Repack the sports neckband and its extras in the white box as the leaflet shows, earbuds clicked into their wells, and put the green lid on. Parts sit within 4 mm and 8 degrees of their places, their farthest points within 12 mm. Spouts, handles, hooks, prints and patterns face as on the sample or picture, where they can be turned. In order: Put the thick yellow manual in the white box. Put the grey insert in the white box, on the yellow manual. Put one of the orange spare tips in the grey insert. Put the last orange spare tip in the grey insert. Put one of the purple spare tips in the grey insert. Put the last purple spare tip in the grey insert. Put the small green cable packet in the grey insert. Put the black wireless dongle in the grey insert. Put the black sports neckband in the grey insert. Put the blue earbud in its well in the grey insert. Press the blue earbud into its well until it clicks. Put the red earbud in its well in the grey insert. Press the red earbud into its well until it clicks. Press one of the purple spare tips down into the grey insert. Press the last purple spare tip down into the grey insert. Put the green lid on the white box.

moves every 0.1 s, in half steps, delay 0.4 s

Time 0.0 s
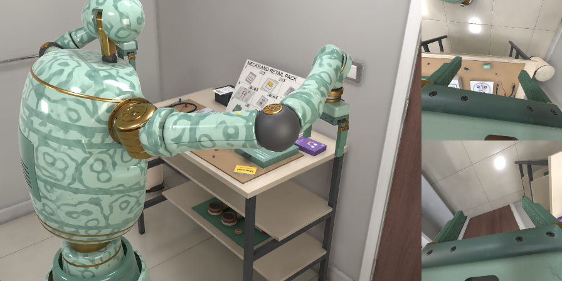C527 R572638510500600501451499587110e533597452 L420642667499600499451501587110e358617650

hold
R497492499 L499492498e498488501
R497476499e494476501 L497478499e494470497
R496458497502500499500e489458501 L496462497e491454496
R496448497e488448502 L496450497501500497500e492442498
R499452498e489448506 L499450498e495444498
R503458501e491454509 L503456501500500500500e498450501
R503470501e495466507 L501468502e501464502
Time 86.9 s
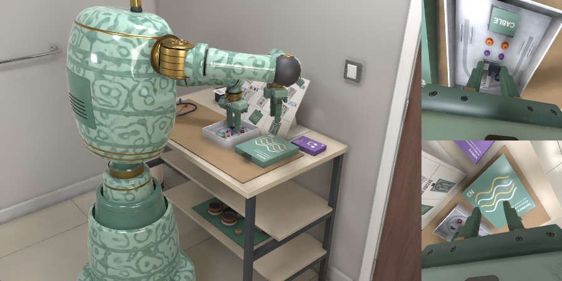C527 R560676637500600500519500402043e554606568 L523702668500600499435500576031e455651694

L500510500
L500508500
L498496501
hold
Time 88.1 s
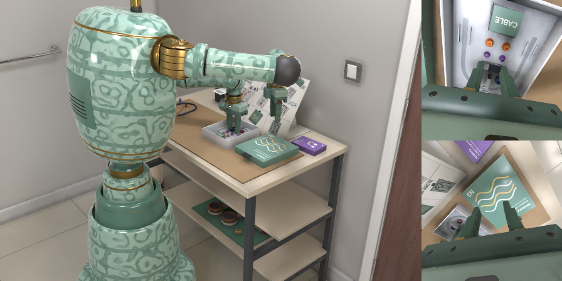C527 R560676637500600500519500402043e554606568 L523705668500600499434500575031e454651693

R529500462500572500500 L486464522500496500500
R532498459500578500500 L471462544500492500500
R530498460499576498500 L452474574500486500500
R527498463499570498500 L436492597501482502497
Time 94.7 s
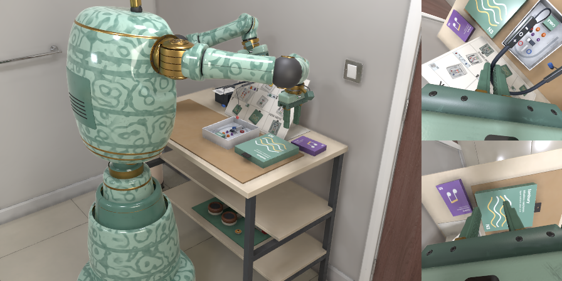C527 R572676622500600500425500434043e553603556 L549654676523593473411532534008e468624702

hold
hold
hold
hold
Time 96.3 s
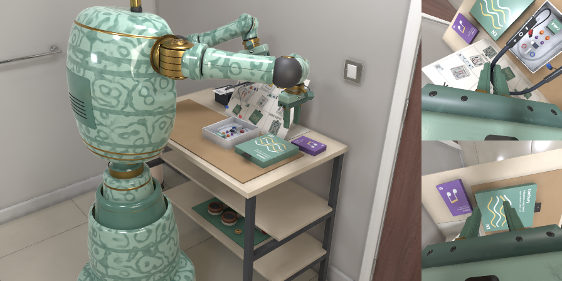C527 R572676622500600500425500434043e553603556 L549654676525593472412533533008e468625702

L491462493523500475500
L487450488530500466500
L484442484537500460500
L478438480541500454500
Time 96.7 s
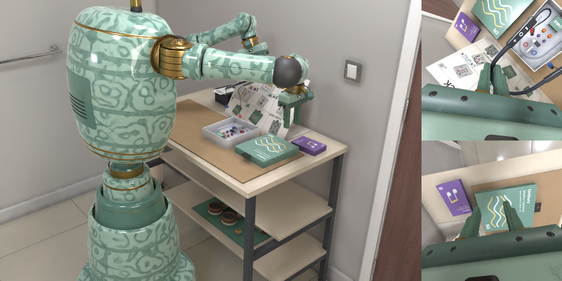C527 R572676622500600500425500434043e553603556 L549650676531592478414538536008e466626704

L473440478541500454500e484518510
L472448474538502457500
L474456475535502462500
L478468480528500471500
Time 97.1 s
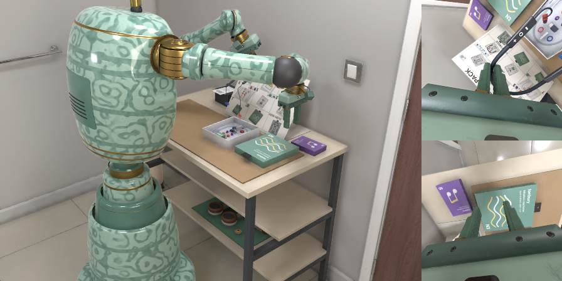C527 R572676622500600500425500434043e553603556 L546639673558582501428550547008e462629709

L481478483520500478500
L490488491511500488500
L497494497504500494500
hold
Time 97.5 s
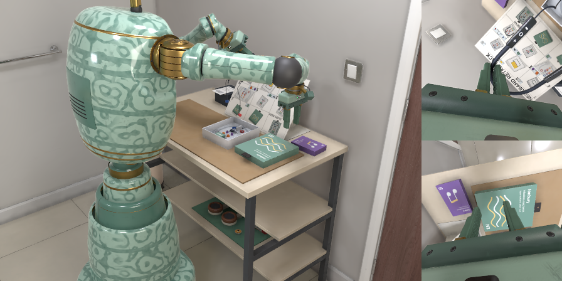C527 R572676622500600500425500434043e553603556 L541630669577561518442555560008e460632709

hold
hold
hold
hold
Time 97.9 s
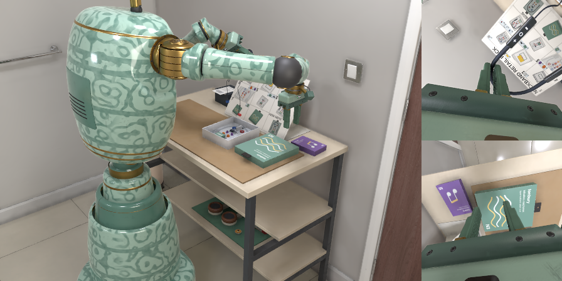C527 R572676622500600500425500434043e553603556 L539627667582553522447556564008e459633709

hold
hold
hold
hold
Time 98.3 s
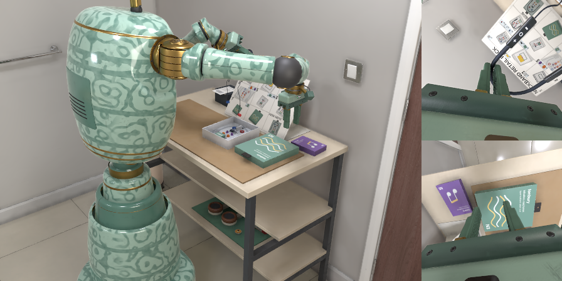C527 R572676622500600500425500434043e553603556 L539627667582553522447556564008e459633709

L495496498503502497500
L492494494506504492500
L486490490510508481500
L482488485516512473500e478500529
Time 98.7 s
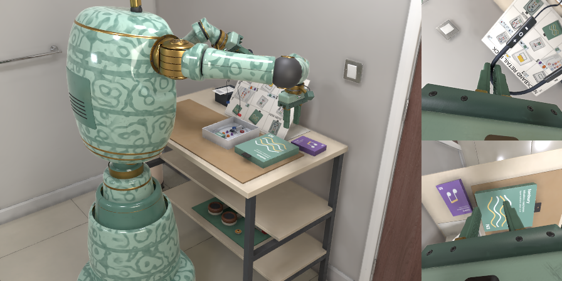C527 R572676622500600500425500434043e553603556 L539627667582553522447556564008e459633709

L475486483523516462500e469496538
L470486481527518457500e463496545
L466492480528522452500e457494547
L464496483528522452500e456492545
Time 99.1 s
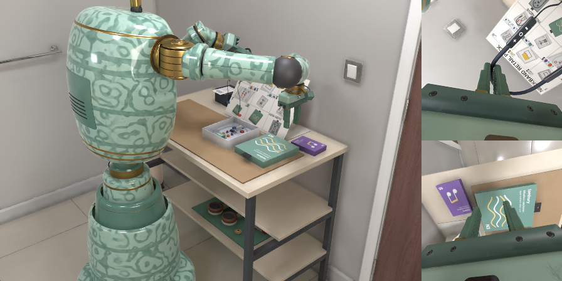C527 R572676622500600500425500434043e553603556 L537626666588544521455557569008e458633711

L465502485528520454500e461490539
L468504488526518459500e468490530
L473506490520514467500e476492523
L481506494513510476500
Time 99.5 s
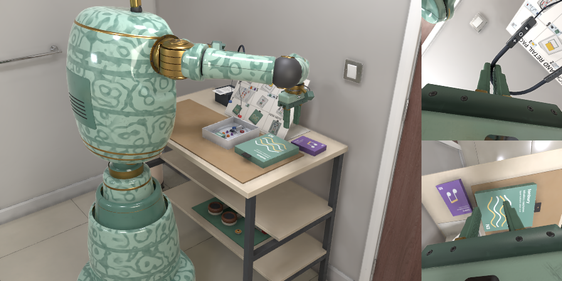C527 R572676622500600500425500434043e553603555 L530624661599504511488550586008e448632722

L489502498508506487500
hold
hold
L499498498499500498500
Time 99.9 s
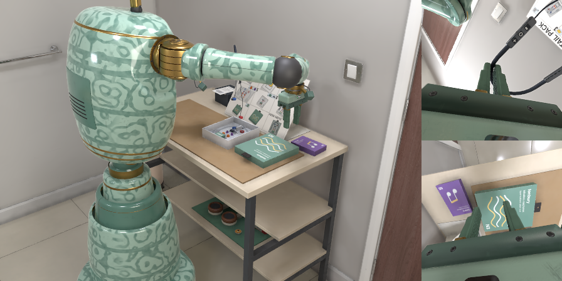C527 R572676622500600500425500434043e553603556 L524626659598479500508537593008e442631727

hold
hold
hold
hold
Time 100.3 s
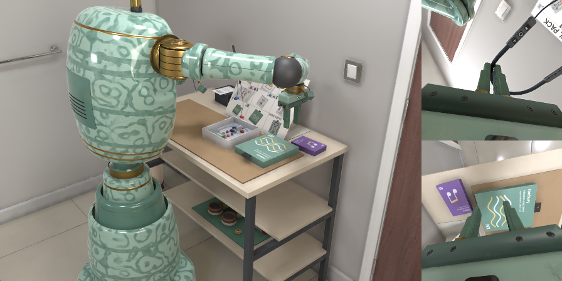C527 R572676622500600500425500434043e553603556 L524626659597477498510535593008e442630727

hold
hold
hold
hold
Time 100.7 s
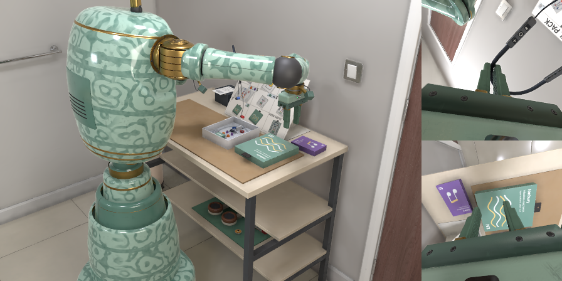C527 R572676622500600500425500434043e553603556 L524626659597476498510536593008e442631727

hold
L504500501499500504500
L511500500500498511500
L522500503497492520500
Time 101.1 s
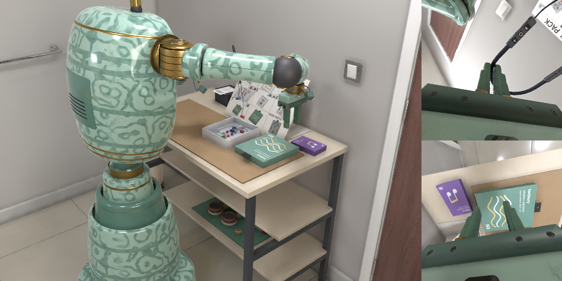C527 R572676622500600500425500434043e553603556 L524626659597476498510536593008e442631727

L531502504495488529500
L542508504493486541500e537488479
L547512507491484548500e545482471
L549518506491484552500e549484466
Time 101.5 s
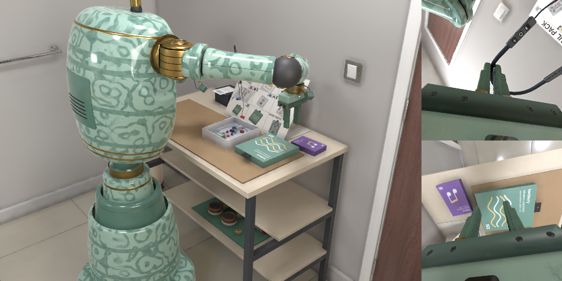C527 R572676622500600500425500434043e553603556 L525626659598482500507537593008e443630727

L545524508489482555500e549484459
L544528510490482556500e551482457
L539532510490482556500e549478453
L536540511489482555500e547478452
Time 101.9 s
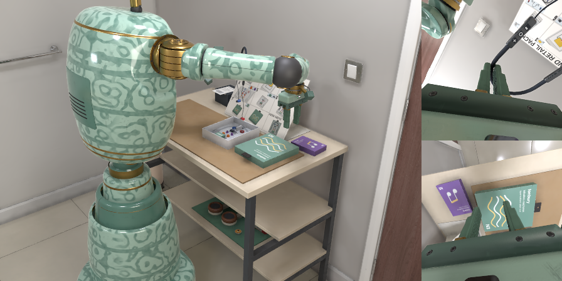C527 R572676622500600500425500434043e553603556 L536629661598518512482540590008e453628720

L534542511489482555500
L532548512490482556500
L528550513491482554500
L524550515492484549500
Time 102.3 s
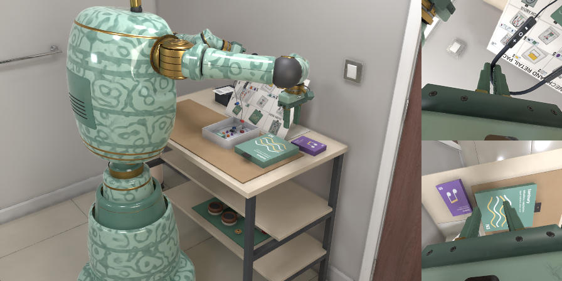C527 R572676622500600500425500434043e553603556 L545635663583552520457535584008e461624713

L520548514490486544500
L512540511493488534500
L507528508496492525500
L503516508498496513500
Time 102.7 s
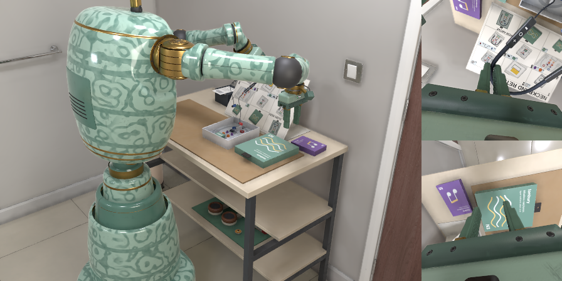C527 R572676622500600500425500434043e553603556 L552647666548584525434515574008e472618698

L499508504499498504500
hold
hold
hold
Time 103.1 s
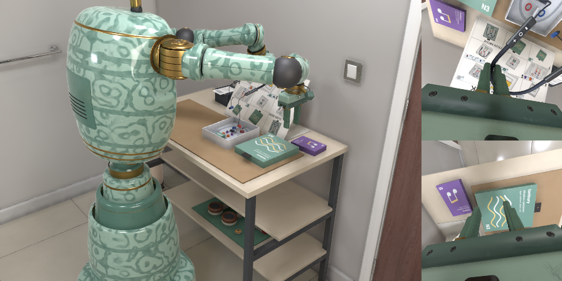C527 R572676622500600500425500434043e553603556 L554654668528593524428504569008e476615689

L500498500
hold
hold
hold
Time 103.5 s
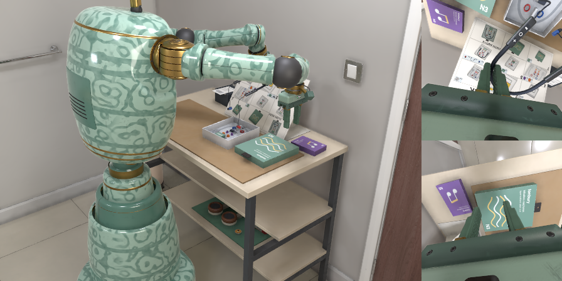C527 R572676622500600500425500434043e553603556 L554654668528593524428504569008e476615689

L500504500
L500512500
L501522502
L501530504
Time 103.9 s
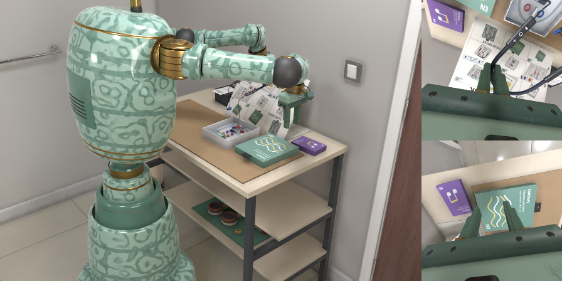C527 R572676622500600500425500434043e553603556 L554654668528593524428504569008e476615689

L502530506
L501526504
L495516504503498501500
L489510504504496501500
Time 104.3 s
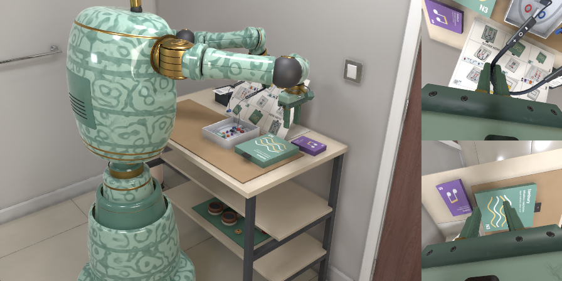C527 R572676622500600500425500434043e553603556 L555658668528593524428504569008e476616689

L479508507509492501500
L470510511513488502500
L466510512516486503500
L465512514517486505500
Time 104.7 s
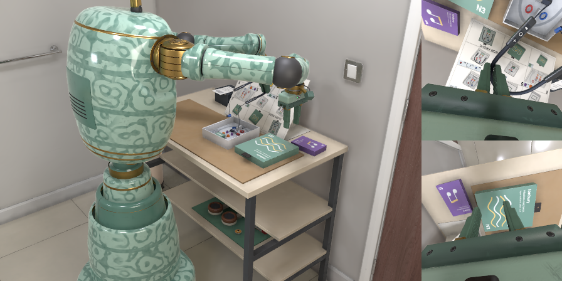C527 R572676622500600500425500434043e553603556 L554663669527593526427503568008e475619689

L465512514517486505500
L465512514517486505500
L466514512513486506500e499504503
L469516509508490506500e498504505
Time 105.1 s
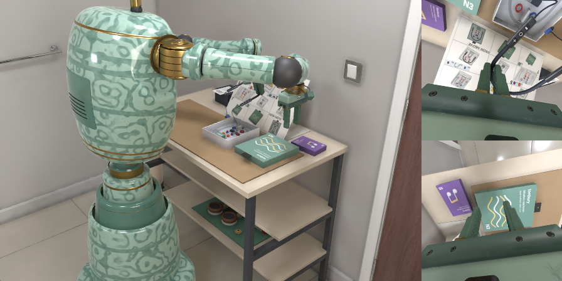C527 R572676622500600500425500434043e553603556 L548665672523590536421496561008e474621690

L477520502501496502500
L484526497492500501500
L487530494485502501500
L490530491483504500500
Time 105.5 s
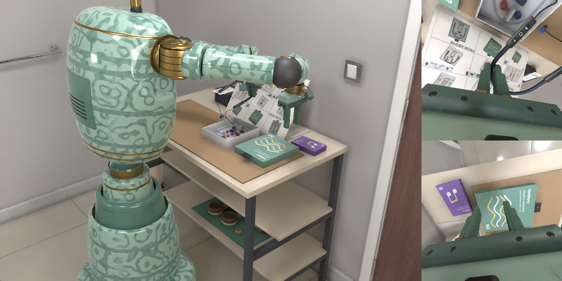C527 R572676622500600500425500434043e553603556 L540669675516586548416486552008e473624691

L492532488482504498500
L493530486480502498500
L493528481480498503500
L494526477479492505500
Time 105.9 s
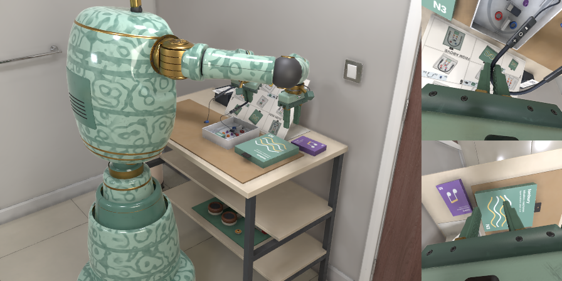C527 R572676622500600500425500434043e553603556 L538675674516590540416491554008e470628694

L495524472477486506500
L495524472477484506500
L495526474477486508500
L495530480479488507500
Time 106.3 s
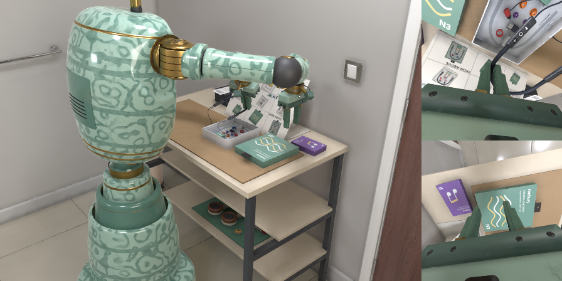C527 R572676622500600500425500434043e553603556 L536681670515595528416497554008e468631696

L497534484482488509500
L496538489484490508500
L500536494487494507500
L501534497489496506500
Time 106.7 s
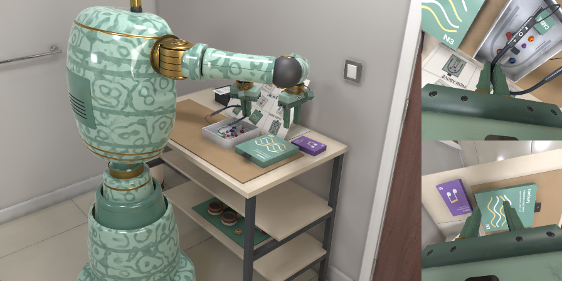C527 R572676622500600500425500434043e553603556 L535688664506599511410501544008e467635692

L503528501
L503524503
L504522505
L503516503
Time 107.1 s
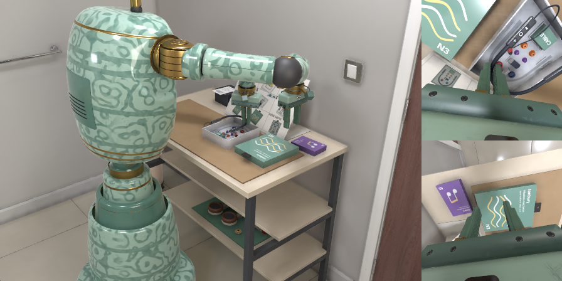C527 R572676622500600500425500434043e553603556 L535695663501600502408500539008e467636689

L501510502
L500504500
hold
hold
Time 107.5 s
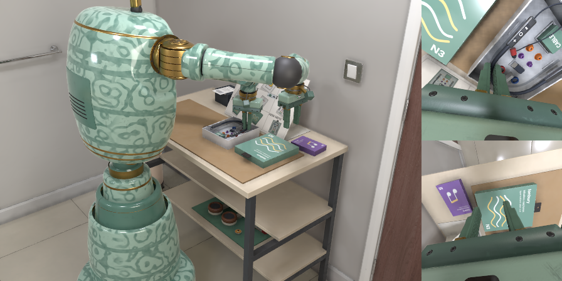C527 R572676622500600500425500434043e553603556 L536701663500600500408499538008e468637687

hold
hold
hold
hold
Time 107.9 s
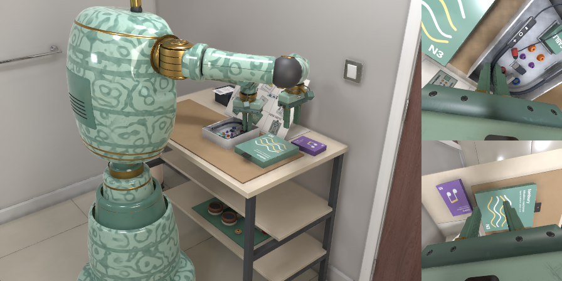C527 R572676622500600500425500434043e553603556 L536702663500600500408500538008e468637686

L498502501500498500500
L498506501
L498508501
L497508499
L498510501
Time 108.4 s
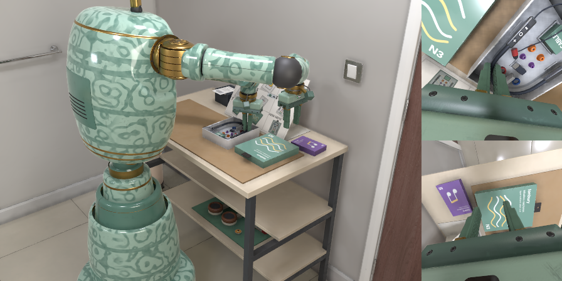C527 R572676622500600500425500434043e553603556 L536701663500600500408500538008e468637686

L500510500
L500510500
L500510500
L500506500
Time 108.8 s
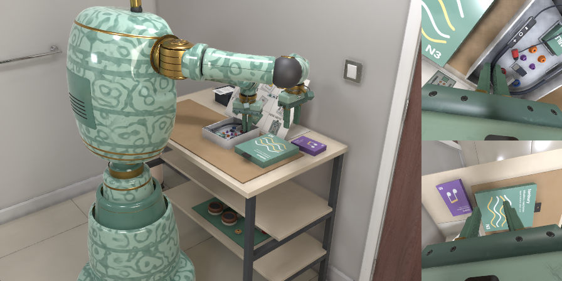C527 R572676622500600500425500434043e553603556 L536703663500600500407500537008e468638686

L498498501
hold
hold
hold
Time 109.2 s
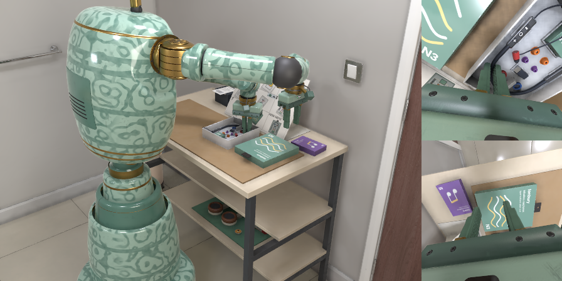C527 R572676622500600500425500434043e553603556 L536705663500600500407500537008e468638684

hold
hold
L500500500500500500508
hold
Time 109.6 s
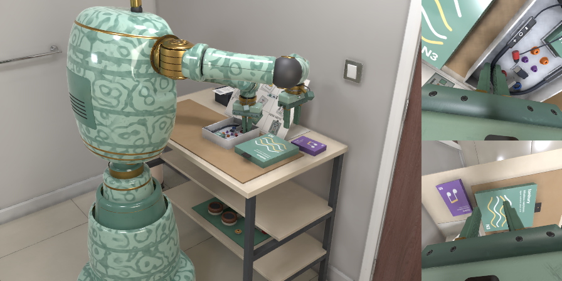C527 R572676622500600500425500434043e553603556 L536705664500600500407500537008e468638685

hold
hold
L500492500
L499478498
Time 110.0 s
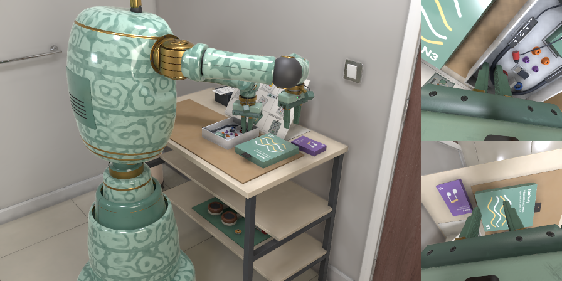C527 R572676622500600500425500434043e553603555 L536705664500600500407500537016e468638685

L497466499500502500507
L494460502500508500500
L487466505500520500500
L474482509500538500500
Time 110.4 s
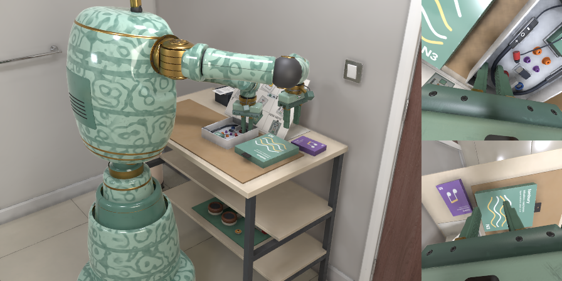C527 R572676622500600500425500434043e553603556 L536704664500600500407500537016e468638685

L462494513500556500500
L455500518501570502500
L452500519501576502500
L450500520501580502500
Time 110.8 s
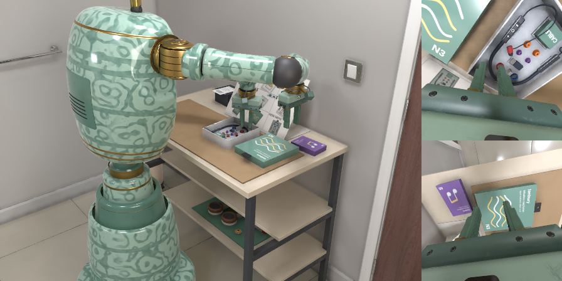C527 R572676622500600500425500434043e553603556 L535697664500600500410500544023e467638689

L450500520501580502500
L450500520501580502500
L450500520501580502500
L450500520501580502500
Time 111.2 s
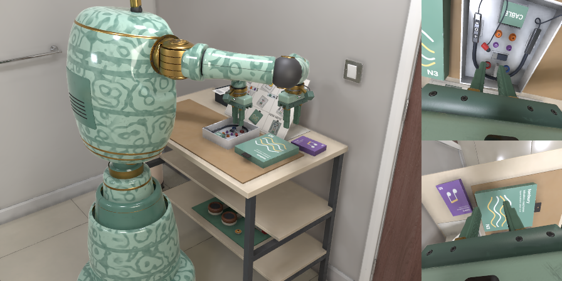C527 R572676622500600500425500434043e553603556 L526697668501600500442500581023e460642699

L450500520501578502500
L450500520501578502500
L452502519501576502500
L455502518501572502500
